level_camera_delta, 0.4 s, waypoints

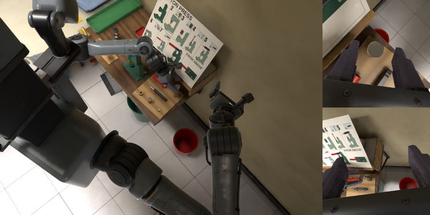R 262 822 373, 32 59 74, 80 26 -55, 94. L 105 1164 584, 53 84 -15, -27 0 -96, 52. Base. Camera 1310, 2 93 36, 100 -3 0

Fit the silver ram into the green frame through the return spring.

R500500500 L511519497500500500460 B500500500
